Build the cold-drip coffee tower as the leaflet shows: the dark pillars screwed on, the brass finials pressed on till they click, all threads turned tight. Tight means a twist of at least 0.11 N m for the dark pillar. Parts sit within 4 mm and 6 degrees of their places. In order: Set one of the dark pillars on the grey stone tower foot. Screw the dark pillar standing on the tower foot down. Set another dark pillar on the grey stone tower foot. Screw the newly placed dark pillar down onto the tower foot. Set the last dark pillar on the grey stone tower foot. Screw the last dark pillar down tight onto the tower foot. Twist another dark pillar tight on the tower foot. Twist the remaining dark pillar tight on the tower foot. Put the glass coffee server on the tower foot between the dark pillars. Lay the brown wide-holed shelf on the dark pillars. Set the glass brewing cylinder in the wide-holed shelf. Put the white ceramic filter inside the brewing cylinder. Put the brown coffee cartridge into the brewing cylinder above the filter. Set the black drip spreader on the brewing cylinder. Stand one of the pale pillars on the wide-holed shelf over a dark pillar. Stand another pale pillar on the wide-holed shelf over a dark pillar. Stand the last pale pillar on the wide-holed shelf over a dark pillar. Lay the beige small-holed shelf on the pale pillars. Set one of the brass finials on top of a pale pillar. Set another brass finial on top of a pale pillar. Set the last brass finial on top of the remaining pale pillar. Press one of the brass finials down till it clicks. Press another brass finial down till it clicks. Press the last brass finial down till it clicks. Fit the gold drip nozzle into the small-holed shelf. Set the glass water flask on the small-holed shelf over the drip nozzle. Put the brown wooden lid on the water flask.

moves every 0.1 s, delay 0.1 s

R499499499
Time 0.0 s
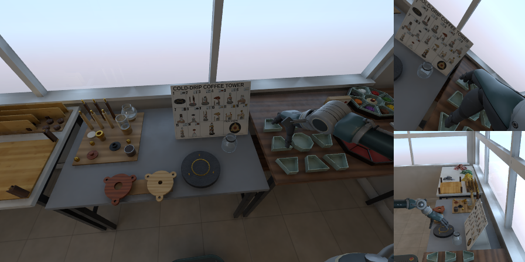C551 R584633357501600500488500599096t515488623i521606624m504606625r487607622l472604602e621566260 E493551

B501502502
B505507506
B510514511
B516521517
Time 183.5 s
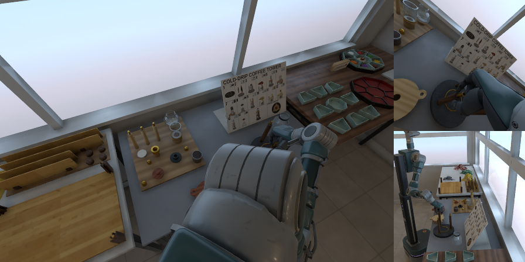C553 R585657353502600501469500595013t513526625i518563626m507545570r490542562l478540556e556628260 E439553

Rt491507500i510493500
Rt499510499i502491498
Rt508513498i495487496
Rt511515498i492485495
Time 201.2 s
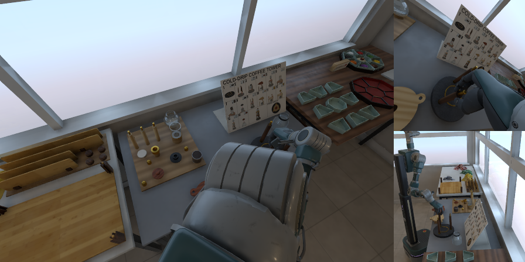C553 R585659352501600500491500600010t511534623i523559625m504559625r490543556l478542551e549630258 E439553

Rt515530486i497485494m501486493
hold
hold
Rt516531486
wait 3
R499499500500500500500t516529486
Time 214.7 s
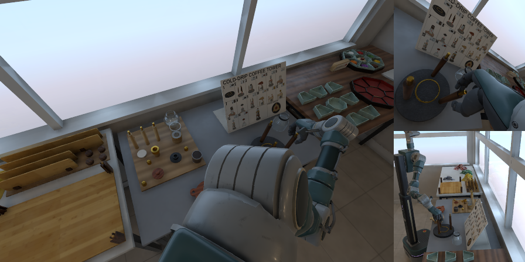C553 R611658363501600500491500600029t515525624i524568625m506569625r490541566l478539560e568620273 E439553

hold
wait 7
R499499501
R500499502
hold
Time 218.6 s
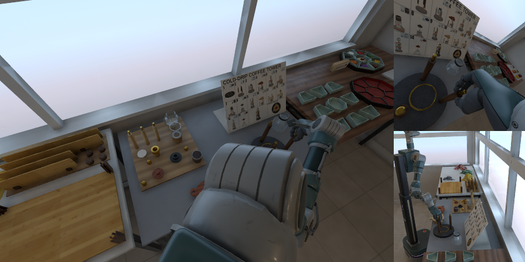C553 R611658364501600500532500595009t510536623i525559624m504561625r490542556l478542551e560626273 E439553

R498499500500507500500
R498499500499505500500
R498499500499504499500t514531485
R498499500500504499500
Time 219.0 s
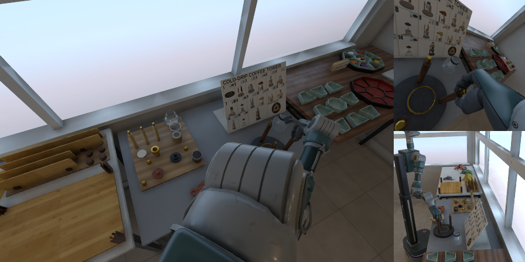C553 R611658364501600500543500590009t510536623i524559624m505561625r489543556l478542551e557627273 E439553

R499499499500500500500
Rt515531484m500483491
R499499500
Rt516531484
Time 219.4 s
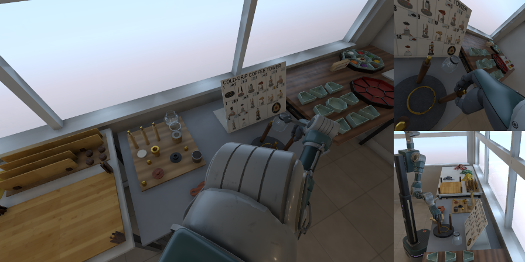C553 R611658364501600500543500590010t511535623i524559624m506561625r489543556l478542551e557627273 E439553

hold
hold
hold
hold
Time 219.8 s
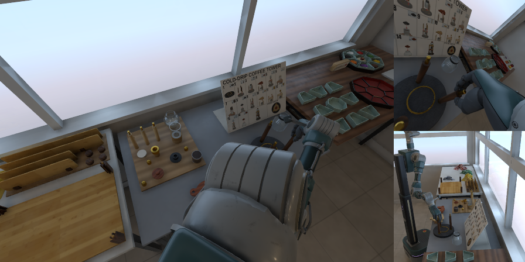C553 R611658364501600500543500590010t512535623i524560624m507561625r489543556l478542551e557627273 E439553

Rt516532484i497486495m498482490
hold
hold
Rt511520492i498492497m499489495
Rt502504499i500498499m500498499
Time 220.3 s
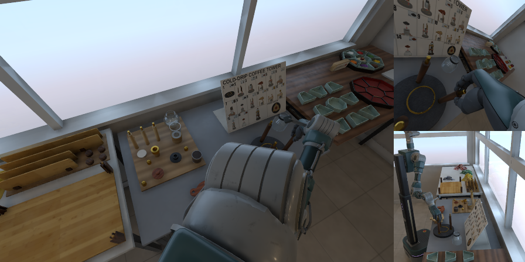C553 R611658364501600500543500590010t513535623i524560624m506561625r489543556l478542551e557627273 E439553

Rt500499500i500501500m501501500
Rt500499500i500501500m501502500
Rt501499500i500502500m501502500
Rt501498500i500503500m500502500
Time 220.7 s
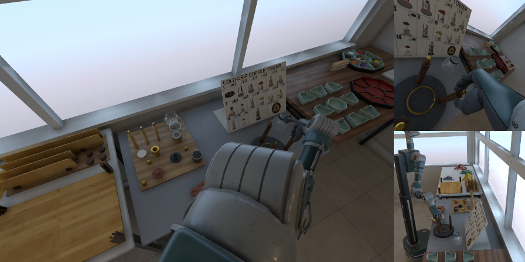C553 R611658364501600500544500590015t511532623i524562624m507563625r489543556l478542551e557627273 E439553

Rt502492500i500507500m500506500r500499502l500499502
Rt503491500i500506501m499507500r501497504l500499503
Rt502494501i500503501m499504500r500498506l501498506
Ri499501501r500499504l501500504
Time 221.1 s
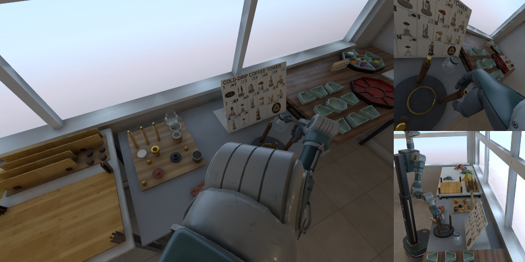C553 R611658364501600500544500590030t514524624i524568625m506570625r490540560l478540554e557627273 E439553

R499496499m500499500r500500502l500500502
R499488499t501501500r500500502l500500502
R498477500500499500500r500499503
R498465501500498500500r500500502
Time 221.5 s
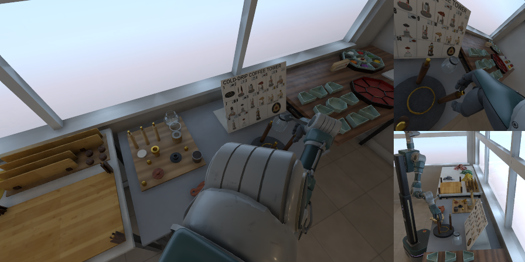C553 R611654364501600500543500590029t515525624i523568626m506569625r490540563l478540557e558626273 E439553

R494461504500494500500r500500502l501500502
R487469509500488500500
R481482512500483500500r500500502
R479490514501481500500r500500501l500499501
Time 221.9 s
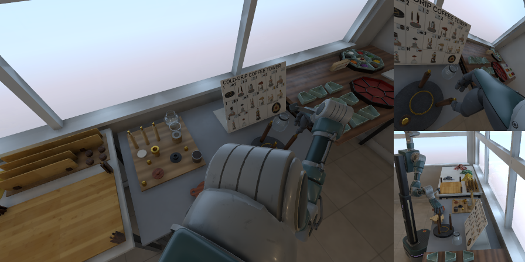C553 R608642366501600500532500595029t515525624i523568626m506569625r490540565l479540559e563624275 E439553

R480494513501481500500
R480495513500480500500
R480496513500480500500
R480498513500481500500
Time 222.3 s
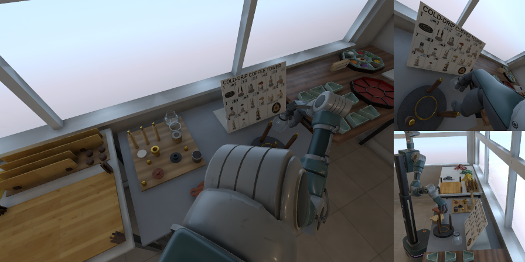C553 R600639372502600500504500600029t515525624i523568626m506569625r490540566l478539560e567621278 E439553

R478499513501481500500
R477501514501481500500e502495516
R479505514500483500500e500497517
R484511510500489500500
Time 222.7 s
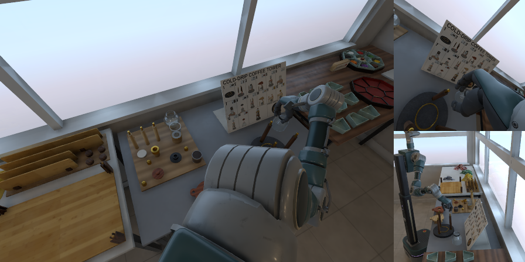C553 R591640378502600501476500597029t515525624i523568626m506569625r490540566l478539560e569618282 E439553

R489512506500495500500
R495507502
hold
hold
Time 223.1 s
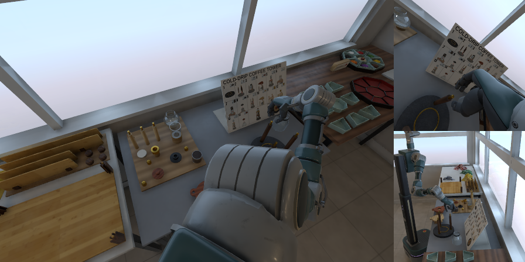C553 R588644381502600500469500595029t515525624i523568626m506569625r490540566l478539560e568618285 E439553

hold
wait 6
R498506499
R499515499
R499524499
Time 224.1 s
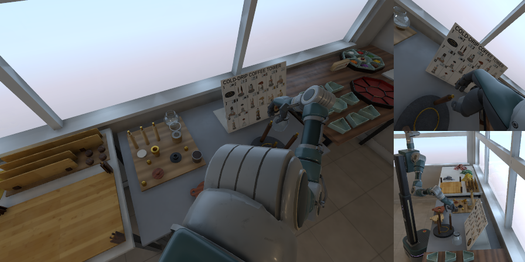C553 R588644381502600501469500595029t515525624i523568626m506569625r490540566l478539560e568619285 E439553

R499529499
R499527499
R498519499
R498509499
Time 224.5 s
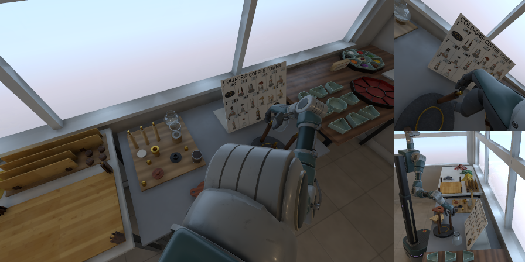C553 R588656380502600500469500595029t515525624i523568626m506569625r490540566l478539560e565621283 E439553

R499503499
hold
hold
Rt500502500i500497500m500498500
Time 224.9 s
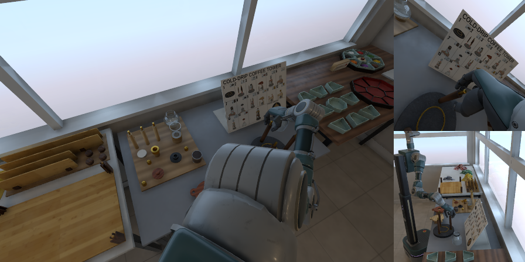C553 R588658380502600500469500595029t515525624i523568626m506569625r490540566l478539560e564621283 E439553

Rt500508500i500491500m500492500
Rt500506500i500496500m500494500
Rt501509498i500496499m500496499r500500499l501500499
Rt502517494i499491496m499493496r500500497l501500497
Rt503527489i498486495m499488494
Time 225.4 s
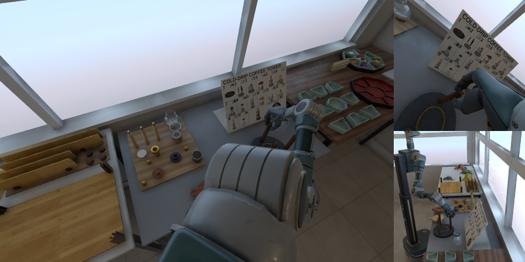C553 R588658380502600501469500595017t515532624i523563626m506564625r490540566l479539560e564621283 E439553

Rt503526488i498486494m499487494r500500497
Rt503526489i498485495m500487495r500500497l501500497
Rt503526488m500486494
Rr500500497
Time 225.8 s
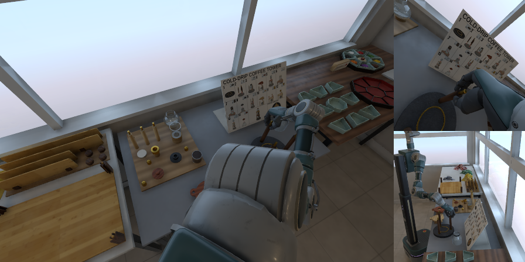C553 R588658380502600500469500595011t516536622i524561624m506563624r490540562l479539556e564621283 E439553

Rr500500497l500500498
hold
hold
Rm499486494r500501498l500501498
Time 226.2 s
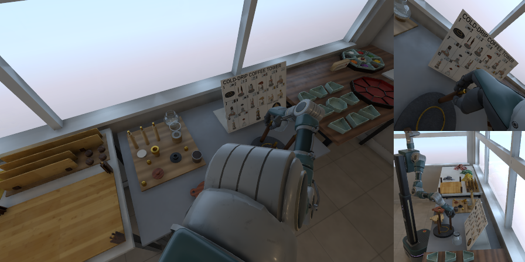C553 R588658380502600501470500595010t516536623i525561625m506563624r490539559l479539553e564621283 E439553

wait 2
R498499500500507500500
R498499500500515500500r500501499l500501499
R498499500500519500500
R498499500500518500500
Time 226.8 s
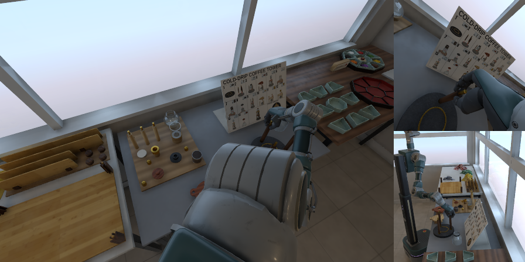C553 R588658380502600501479500598010t514536623i525560625m505563624r490540557l479540551e562623282 E439553

R498499500500514500500t506526488r499502499l500501500
R499499500500509500500
R499499500500506499500t508526488m500485493
R499499500500506499500
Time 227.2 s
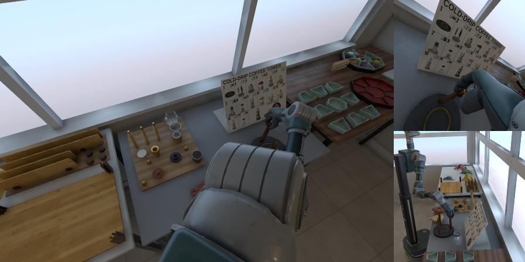C553 R587658380501600501500499600009t512536622i525559624m505563625r490542556l478542551e558626281 E439553

R499499500500506500500t509527487
R499499500500505500500
R499499500499505500500
R498499500499505500500t510527487
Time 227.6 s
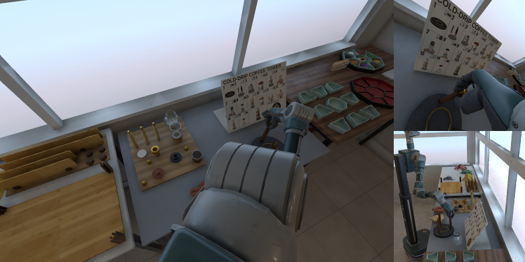C553 R587658380501600501507499600009t512536622i525558624m506563625r490543556l478542551e556627281 E439553

R498499500500505500500
R499499499500505499500
R499499499500500500500t512527487
hold
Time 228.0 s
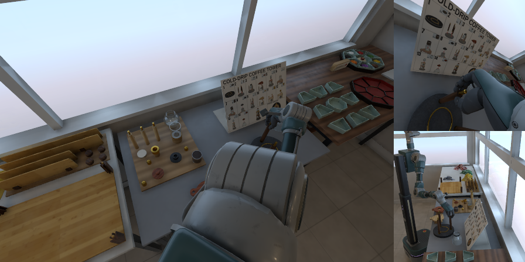C553 R587658380502600500514500599009t512536622i525558624m506563625r490543556l478542551e555627281 E439553

hold
hold
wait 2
Rt513527487i496488495m499484493
hold
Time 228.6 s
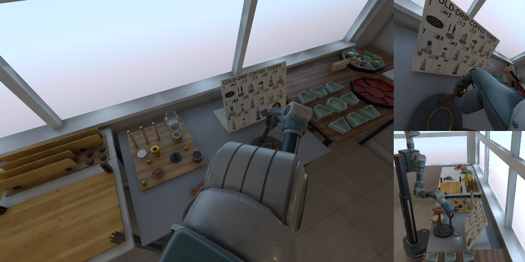C553 R587658380501600500512500599009t512536622i525559624m506563625r490543556l478542551e555627281 E439553

hold
hold
Rt502522489
Rt493513494i498487495m501486494
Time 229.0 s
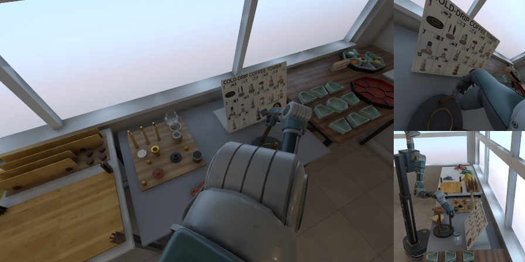C553 R587658381501600500512500599000t527550617i523557624m504560624r490543556l478542551e555627281 E439553

hold
Ri498486495m501486494
R499499499500500500500t493514493i498485494m500485493
Rm500484493
hold
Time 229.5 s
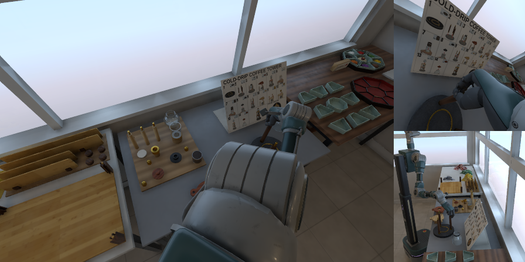C553 R587658381501600501512499599000t526551618i522557624m505559624r490543556l478542551e555627281 E439553

Ri498485494
Rt495514493
Rt494507497i499489496m500490495r500500501l500499501
Rt491491503i501500499m501500498r501497503l501499504
Rt490476505i502510501m501509500r500498506l500499505
Rt489472506i501512501m501511501r500498509l501498507
Rt488469505i501510501m501510501
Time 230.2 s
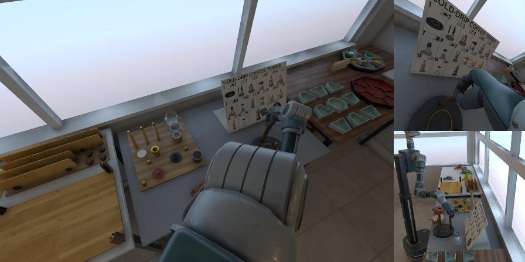C553 R587658381501600501512499599000t525549618i523560625m506561624r490540559l478541554e555627281 E439553

R502500498t491481502m501504501
Rt498496500i500501500l500500501
Rt501504501i500499500m500499500
hold
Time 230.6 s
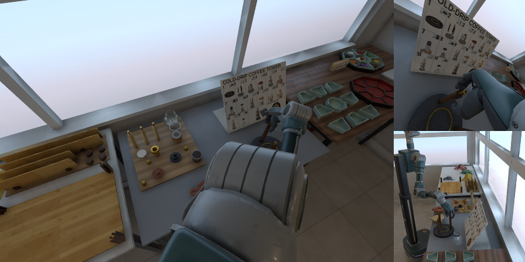C553 R587658381501600500512499599036t512518624i523570626m507570625r490540566l479539559e555627282 E439553

hold
Rt501502500
hold
R499500498500497500500
R500500497500494500500
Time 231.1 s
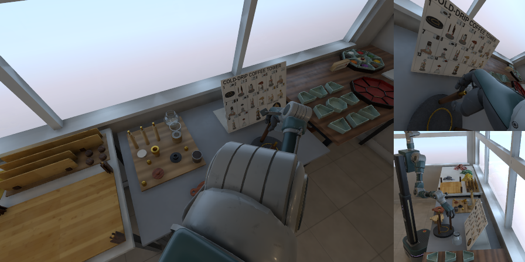C553 R587658381501600500512499599029t515525625i523569626m506569625r490540566l478539559e555627281 E439553

R501499497500493500500
R500499498500492500500
R499499499500491500500
R499499499500491500500
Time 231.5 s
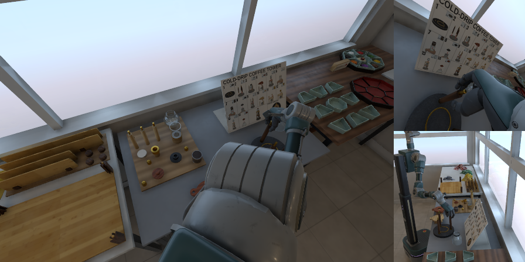C553 R588658380501600500503500600029t515525625i523569626m506569625r490540566l478539559e558626281 E439553

R499499499500492500500
R499500499500492500500
R499500499501492500500
R499499499501492500500
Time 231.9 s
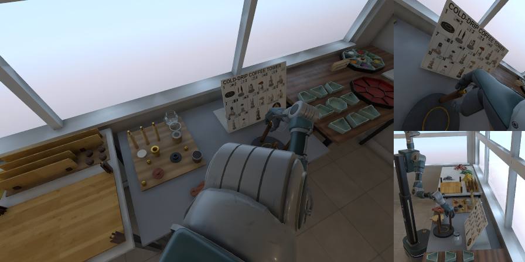C553 R587658380501600500490500599029t515525625i523569626m506569625r490540566l478539559e561624281 E439553

R499499499500492500500
R499499500500491500500
R499499499500491500500
R499499499500492500500
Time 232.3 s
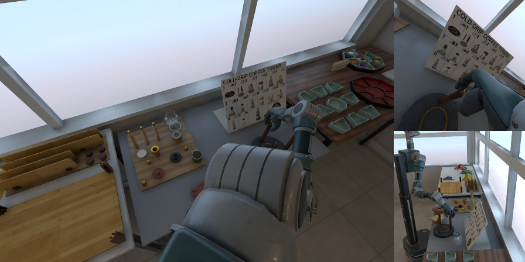C553 R587658380501600501478500597029t515525625i523569626m506569625r490540566l478539559e564622282 E439553

R499499499500495500500
hold
hold
hold
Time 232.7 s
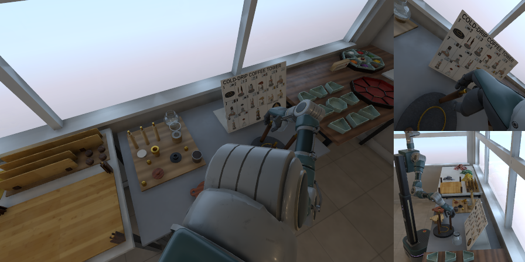C553 R587658380501600500470500595029t515525625i523569626m506569625r490540566l478539559e565621282 E439553

hold
R498500500
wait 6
R500499500
R501499501
hold
hold
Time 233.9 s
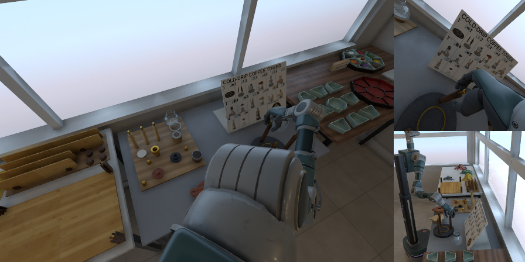C553 R588658380501600500470500595029t515525625i523569626m506569625r490540566l478539559e565621283 E439553

hold
Rt500506500i500494500m500495500
Rt500511500i500489500m500489500
Rt500505499i500497499m500498499
Rt501515495i499493497m499494497r500501498l501500498
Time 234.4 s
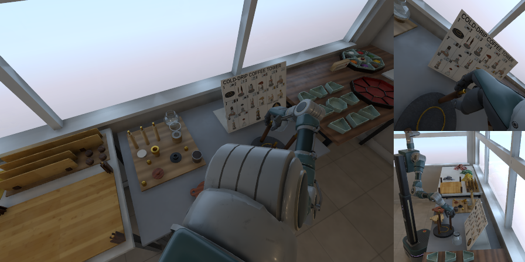C553 R588658380501600501470500595015t515532625i524563626m507563626r490540566l478539559e565621283 E439553

R499500499t503524489i498488494m499489494r500500497
Rt504531485i498483494m499485493l501501497
Rr500500497
Rm500486494r500500497l501500498
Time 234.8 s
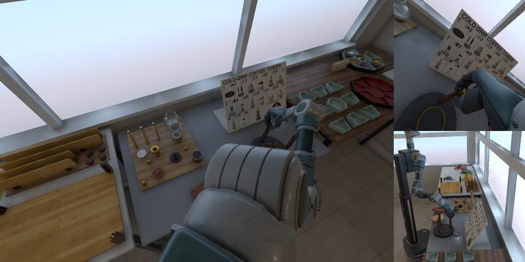C553 R588658380501600500470500595011t515536622i524562625m506562624r490540563l479540557e565621283 E439553

Rm500485494l500500498
Rr500500497l500500498
Rl500500498
hold
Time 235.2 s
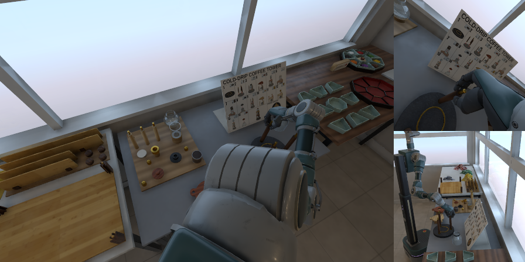C553 R588658380501600501470500595010t515536623i525561625m506562624r490540560l479540554e565621283 E439553

Rr500501498l500501498
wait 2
R498499500500507500500t504529486r500501498l500501499
R498499500500515500500
R497499500500519499500
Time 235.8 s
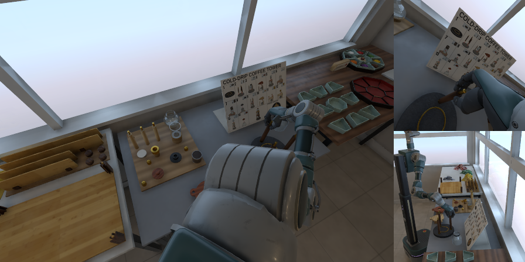C553 R588658380501600501480499598010t514536623i525560625m506562625r490541557l478541552e563622282 E439553

R498499500499519499500m499485493r499502499
R498499500499518500500
R498499500499517500500
R498499500500516500500t509529486
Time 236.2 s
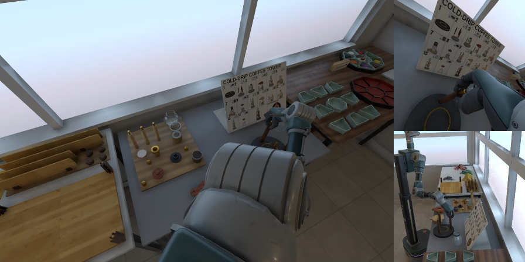C553 R588658380501600500503500600009t511536622i525559624m506563625r490543556l478542551e559625280 E439553

R498499500500515499500
R498499500500511499500
R499499500499506500500t512529486i496488495m500484492
R499499500499504500500
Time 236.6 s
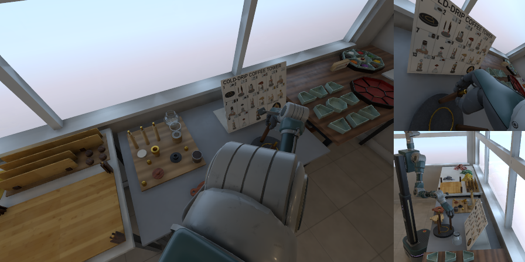C553 R587658381501600501521499598008t509537622i525558624m506563625r490543556l478542551e554628280 E439553

R499499500500504500500t514529486
R499499499500499500500
hold
Rt516529485m499483492
